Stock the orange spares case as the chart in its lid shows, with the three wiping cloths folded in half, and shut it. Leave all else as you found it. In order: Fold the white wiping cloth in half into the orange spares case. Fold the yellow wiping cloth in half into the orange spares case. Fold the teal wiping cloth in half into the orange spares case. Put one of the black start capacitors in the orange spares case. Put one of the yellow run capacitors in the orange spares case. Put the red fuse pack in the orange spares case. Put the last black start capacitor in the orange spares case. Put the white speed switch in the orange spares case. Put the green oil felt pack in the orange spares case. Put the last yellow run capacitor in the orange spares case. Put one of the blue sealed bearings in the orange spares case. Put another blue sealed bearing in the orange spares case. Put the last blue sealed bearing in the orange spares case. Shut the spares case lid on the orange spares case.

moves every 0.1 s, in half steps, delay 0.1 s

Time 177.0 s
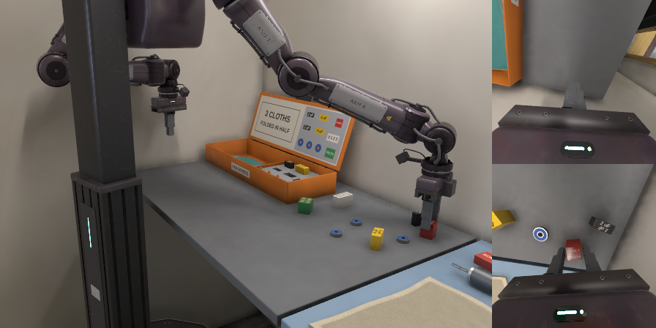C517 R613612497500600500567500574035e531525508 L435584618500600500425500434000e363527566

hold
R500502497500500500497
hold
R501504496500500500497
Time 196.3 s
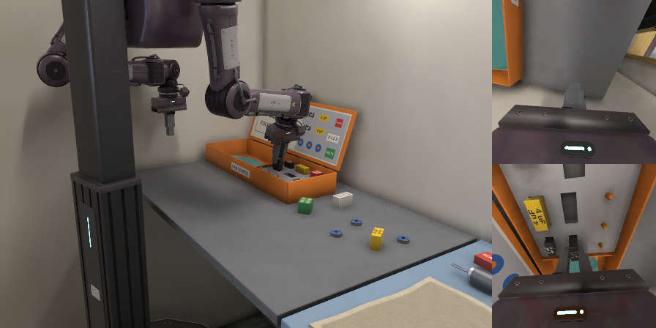C517 R526603601486597522415500447015e490540517 L435584618500600500425500434000e363527566

R500504497502502501500
R500504497
R498506499
R500508497
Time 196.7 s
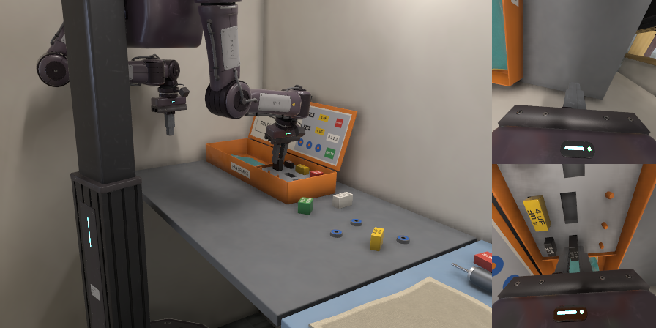C517 R526603602486596522415500448015e490540517 L435584618500600500425500434000e363527566

R500508497
R500510497
R501512498
R501510498
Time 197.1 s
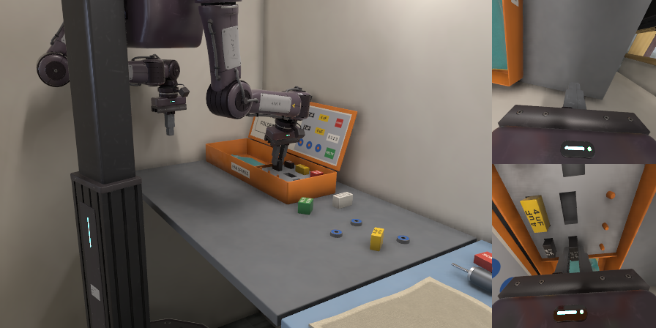C517 R526605602486596522415500448015e491540517 L435584618500600500425500434000e363527566

R500510497
R500510497
R500508497
R500506497
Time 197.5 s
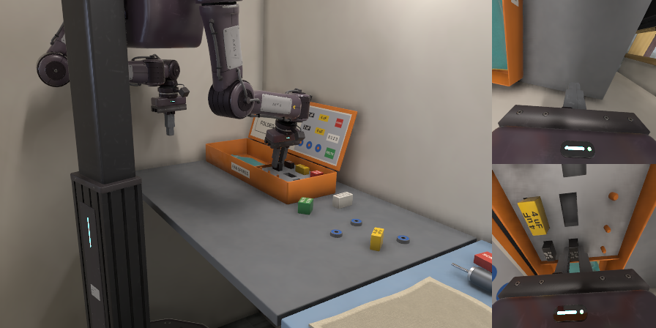C517 R526607602486596522415500448015e492540516 L435584618500600500425500434000e363527566

R500506497
R500506497
hold
hold
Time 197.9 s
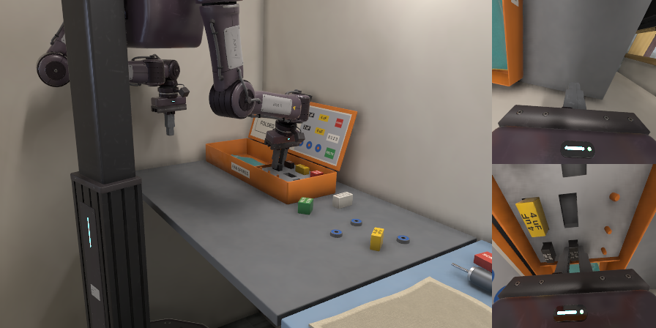C517 R526607602486596522415500448015e492540516 L435584618500600500425500434000e363527566

R500504497500500500510
R500504497500500500507
hold
hold
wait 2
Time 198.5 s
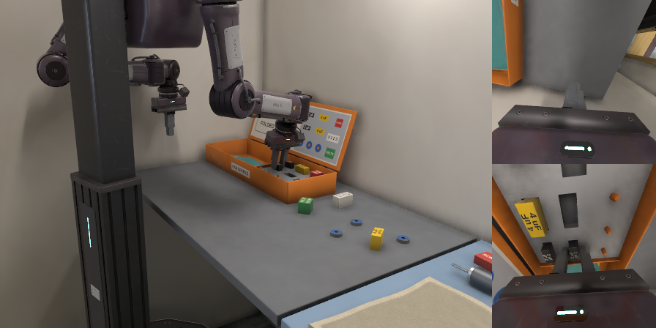C517 R526608602486597522415500448022e492540516 L435584618500600500425500434000e363527566

hold
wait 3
R501496498
R501488498
R500480497
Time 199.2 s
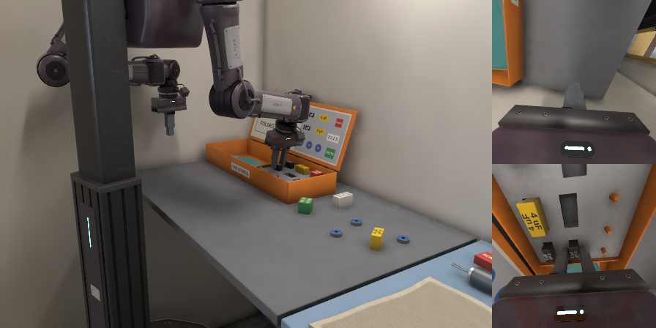C517 R527607602486597522415500448022e492540516 L435584618500600500425500434000e363527566

R497480497
R498480499
R500480497
R500486497
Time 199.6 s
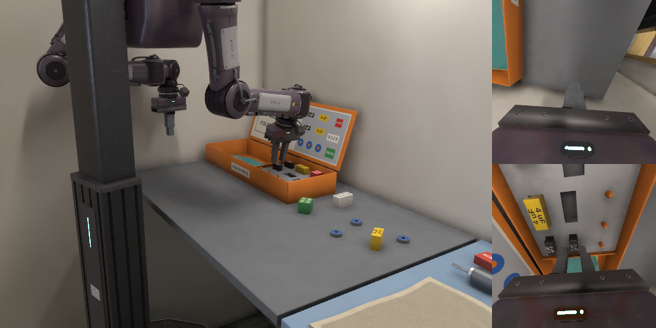C517 R526601602486597522415500448022e489540518 L435584618500600500425500434000e363527566

hold
R500500497
hold
hold
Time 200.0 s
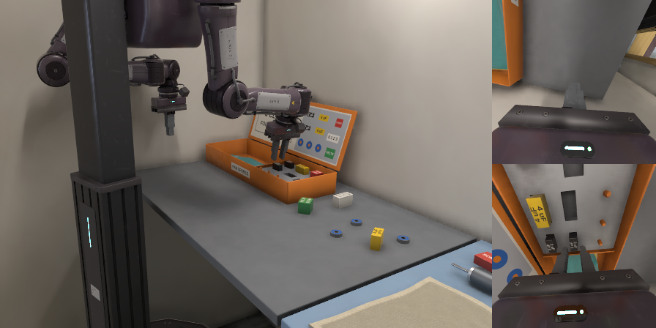C517 R526600602486597522415500448022e488540519 L435584618500600500425500434000e363527566

R513496482498498499540
R526490464497498497540
R538486451495498496540
R548486439494498495540
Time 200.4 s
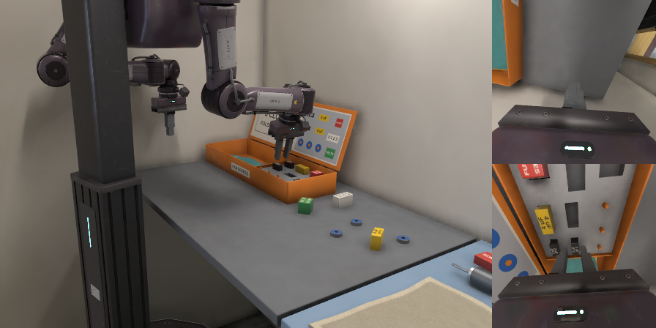C517 R530598597487597520415500447032e487540519 L435584618500600500425500434000e363527566

R552492434492498493535
R552498431491498495500e493496520
R553500430491498495500e497496519
R552502431491498495500e505498510
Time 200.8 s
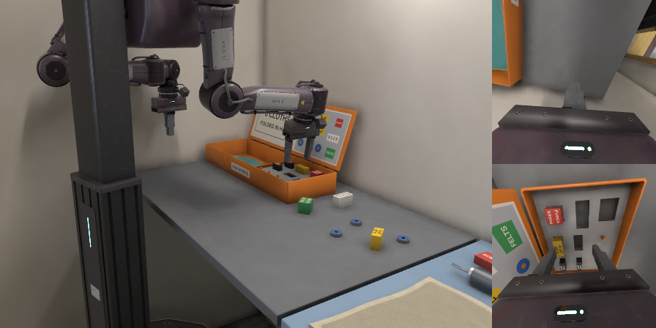C517 R542596582491599515416500445074e485540521 L435584618500600500425500434000e363527566

R555502431490498494500e511500502
R553504430490500494500e518500500
R555506431492498493500
R555510431492498493500
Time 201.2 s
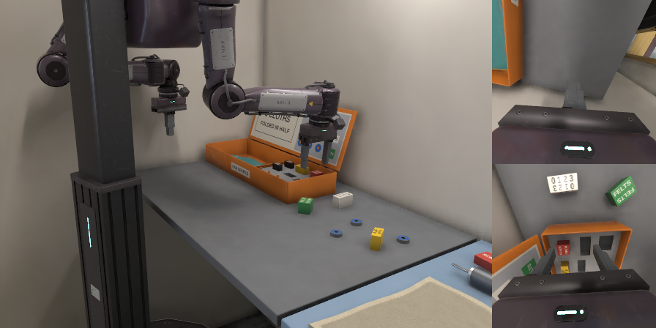C517 R554596567495600507417500444074e487540520 L435584618500600500425500434000e363527566

R554514433492498493500
R549518434491498495500
R544524443
R535528454497500497500
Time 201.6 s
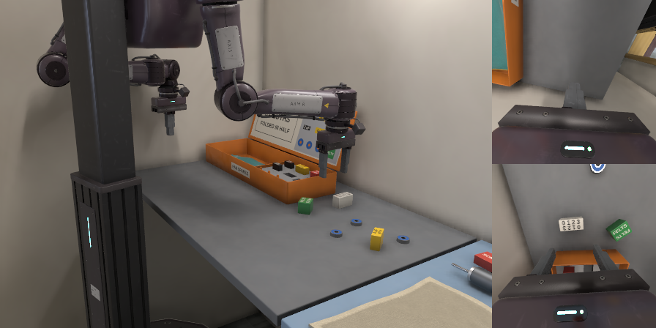C517 R566600551499600501418500443074e496540510 L435584618500600500425500434000e363527566

R526526467
R517522478
R508514488
hold
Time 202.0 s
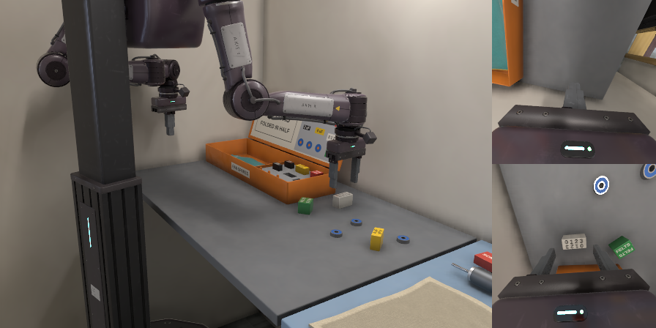C517 R571604546500600500418500443074e500539505 L435584618500600500425500434000e363527566

R500504497
hold
hold
R501512498
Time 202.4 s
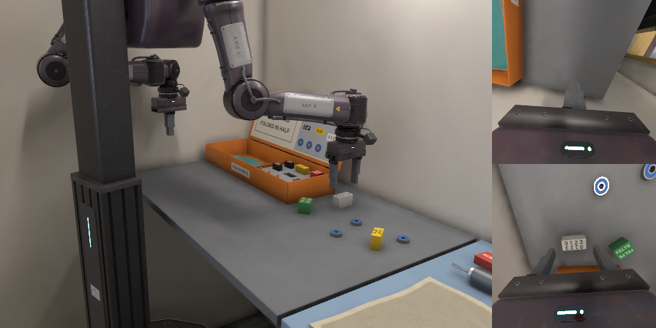C517 R570604546500600500418500443074e501539504 L435584618500600500425500434000e363527566

R501520498
R500528497
R498534499
R498534499
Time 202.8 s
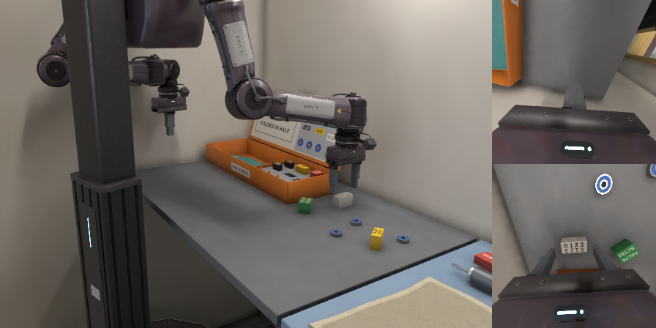C517 R571608546500600500418500443074e502539501 L435584618500600500425500434000e363527566

R498530499
R500522497
R500516497
hold
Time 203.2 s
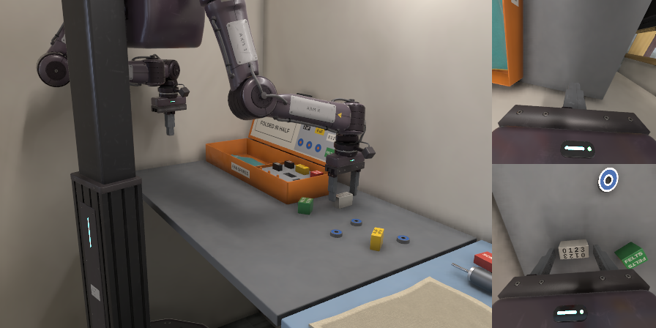C517 R570614546500600500418500443074e504538498 L435584618500600500425500434000e363527566

hold
R500504497
hold
R500504497500500500497
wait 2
R501502498
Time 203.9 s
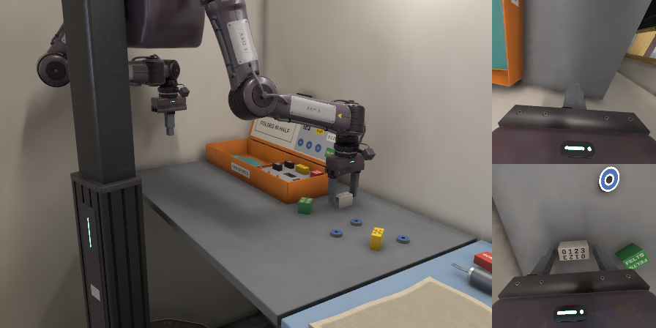C517 R570614546500600500418500443074e504538497 L435584618500600500425500434000e363527566

R501502498500500500497
hold
R500502497500500500497
hold
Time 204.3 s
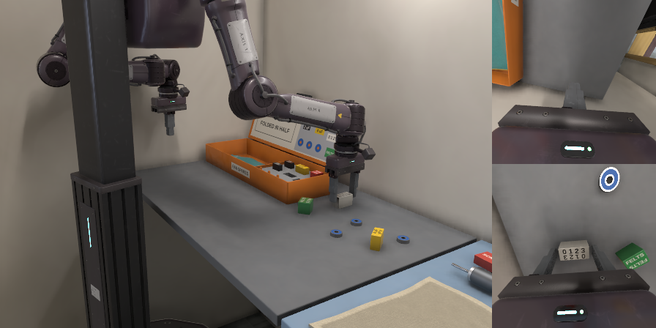C517 R570614546500600500418500443068e505538498 L435584618500600500425500434000e363527566

R500504497500500500497
hold
R500504497500500500497
hold
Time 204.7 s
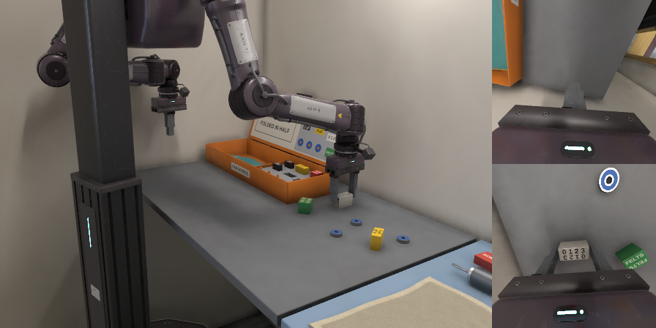C517 R570614546500600500418500443062e505538497 L435584618500600500425500434000e363527566

R500502500500500500497
hold
R500502497501500498497
R500504497
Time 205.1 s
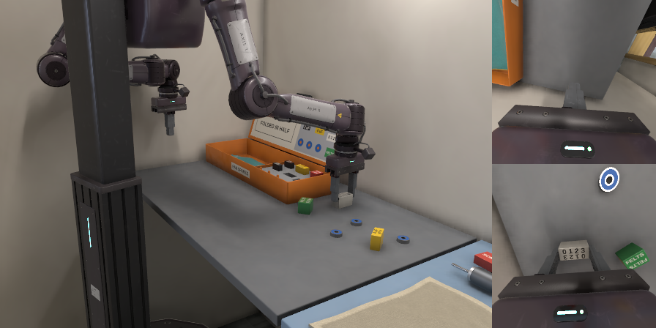C517 R570614546500600500418500443056e504538497 L435584618500600500425500434000e363527566

R500504497500500500497
hold
hold
hold
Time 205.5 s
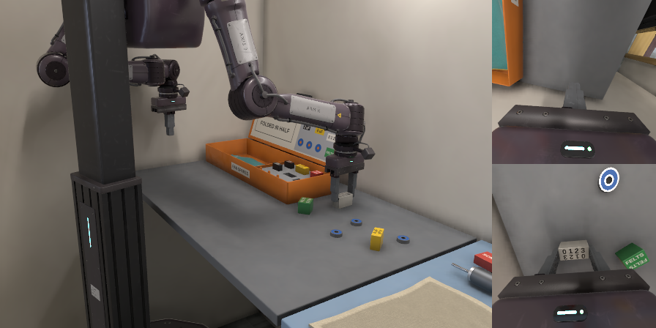C517 R570614546501600500418500443055e505538497 L435584618500600500425500434000e363527566

R501482498
R500458500502502501500
R500444500502506501500
R497442500503514500500
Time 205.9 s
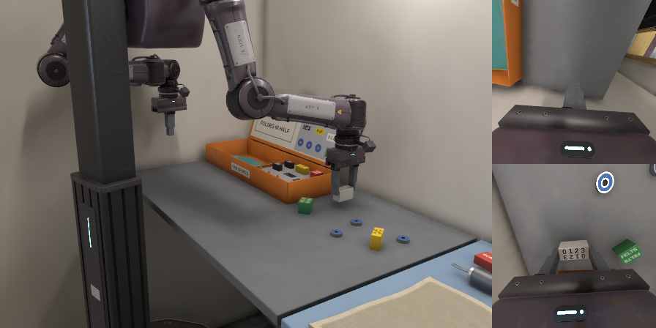C517 R570607547500600501417500444055e503538500 L435584618500600500425500434000e363527566

R493448505504522501500
R488458508506530505500
R485470511506532505500
R483482514507532504500
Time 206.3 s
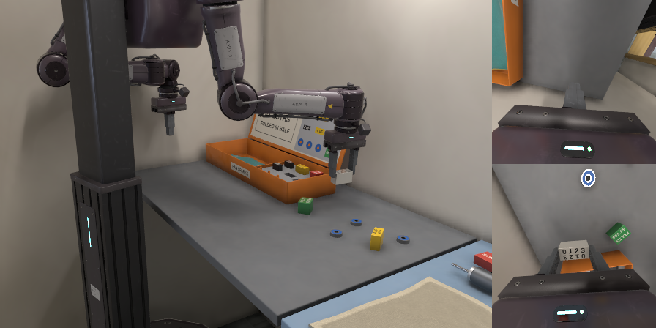C517 R568596548499600505408501460055e495540514 L435584618500600500425500434000e363527566

R484490512506534502500
R484494512504534501500
R483498514504532501500
R483498517506532500500
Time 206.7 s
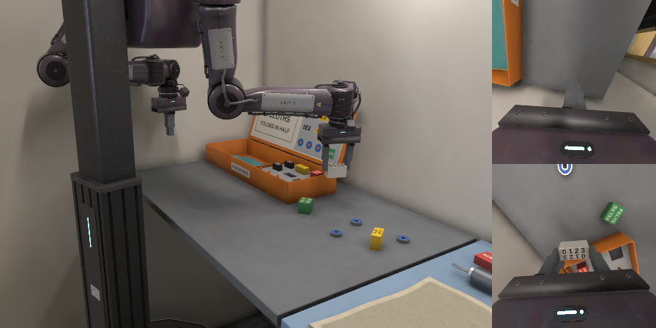C517 R565593552499600509401500485055e488540520 L435584618500600500425500434000e363527566

R483500517507532501500
R481500515507532501500
R481500515504534501500
R483502514503534500500
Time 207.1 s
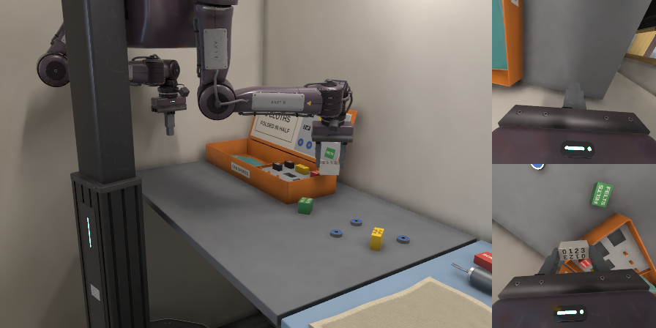C517 R561592556501599513401500511055e482540519 L435584618500600500425500434000e363527566

R484504515503532500500
R484504512502532501500
R484502512500534500500
R484502512500534500500
